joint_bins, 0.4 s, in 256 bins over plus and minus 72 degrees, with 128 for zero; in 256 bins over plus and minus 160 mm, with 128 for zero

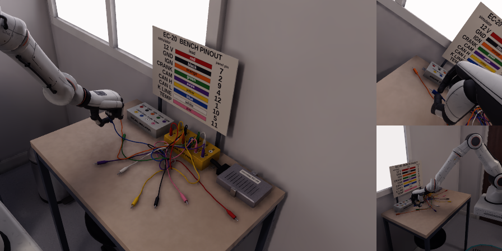R joints -34 31 112 84 -31 -37, 660 293 74, 22 4 -97, 97 -10 21, 0, tips 27 53 156, 26 80 156, 9 65 89, -14 61 79, -31 59 72. Torso joints 582. Base. Camera 57 -570 778, 65 51 -57, 65 -76 6

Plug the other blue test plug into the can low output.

128 130 134 131 135 158 1 128 128 128 128 128 128 128 128 128 128 128 128 128 128 128 128 128 128 128
